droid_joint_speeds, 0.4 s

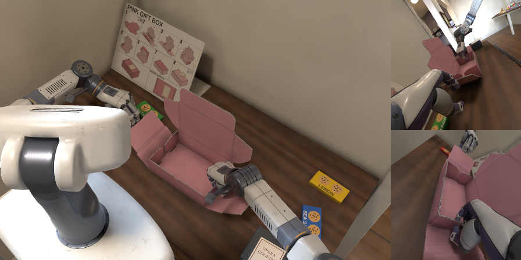R joints 56 23 -87 93 59 -43 -4, 467 62 793, 2 1 -100, 26 96 2, 0, tips 16 36 106, 19 51 108, 6 45 63, -10 43 56, -22 42 51. L joints 5 61 -8 71 124 -82 -91, 432 434 853, 3 -41 -91, -34 85 -40, 31, tips 15 -24 124, 23 -70 125, 6 -70 125, -10 -40 67, -21 -39 59. Torso joints 724. Base. Camera -14 -301 1866, 45 42 -79, 67 -74 -1

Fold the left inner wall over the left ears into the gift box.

[0.00, 0.00, 0.00, 0.00, 0.00, 0.00, 0.00, 1.00, 0.000, 0.000, 0.000, 0.000, 0.000, 0.000, 0.000, 0.000, 0.000, 0.000, 0.000, 0.000, 0.000, 0.000, 0.000, -0.14, 0.06, 0.02, 0.50, 0.06, 0.31, 0.30, 0.67, 0.000, 0.000, 0.000, 0.000, 0.000, 0.000, 0.000, 0.000, 0.000, 0.000, 0.000, 0.000, 0.000, 0.000, 0.000, 0.001, 0.000, 0.000, 0.000]
